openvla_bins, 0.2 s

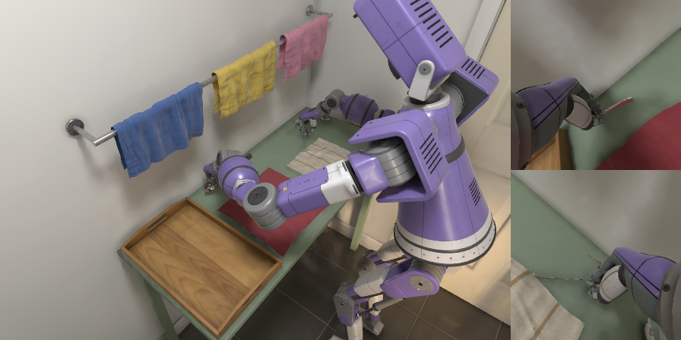R 233 -171 1593, 2 74 67, -86 -33 39, 6, tips 16 35 123, 23 51 126, 6 61 125, -10 43 56. L -138 53 1317, 2 74 67, 66 49 -56, 0, tips 15 -40 124, 23 -52 126, 6 -53 125, -10 -43 56. Base. Camera 972, -2 -74 -68

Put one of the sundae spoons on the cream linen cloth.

128 124 124 128 128 128 0 128 128 128 128 128 128 128 128 128 128 128 128 128 128 128 128 128 128 0 128 128 128 128 128 128 128 128 128 128 128 128 128 128 128
